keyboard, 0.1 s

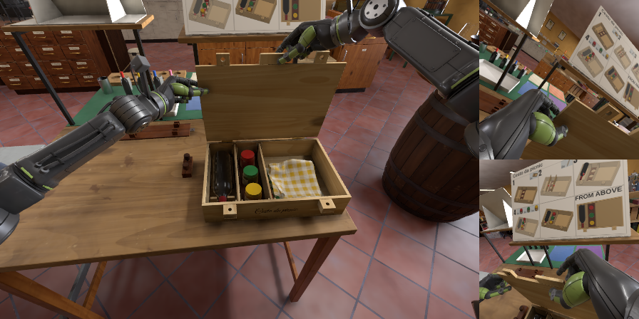R 106 167 585, -77 64 1, -7 -9 99, 15, tips 15 26 125, 15 69 125, 6 43 74, -10 40 66, -22 39 59. L -105 248 574, 86 22 45, 44 9 -89, 5, tips 15 -32 124, 16 -61 125, 6 -43 74, -10 -40 66, -21 -39 60. Base. Head -6 42. Camera 544, 0 67 74, 100 0 0

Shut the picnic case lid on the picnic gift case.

R> x7
